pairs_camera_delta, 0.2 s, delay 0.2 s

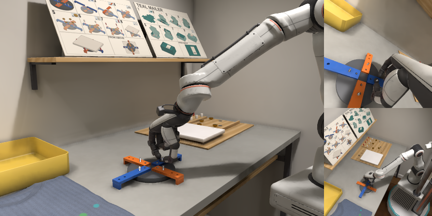R 4 181 900, 1 98 18, -57 -14 81, 11, tips 25 44 155, 25 90 157, 9 62 98, -14 58 87, -31 57 78. Base. Camera 358, 0 -98 -18

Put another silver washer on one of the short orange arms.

position x=+0 y=-17 z=-3 grip=+1 thumb thumb_x=+0 thumb_y=+0 thumb_z=-1 index index_x=+0 index_y=+0 index_z=+0 middle middle_x=-1 middle_y=+0 middle_z=+6 ring ring_x=+0 ring_y=-2 ring_z=+6 little little_x=+1 little_y=+0 little_z=+5 | base forward=+0 left=+0 turn_left=+0.0
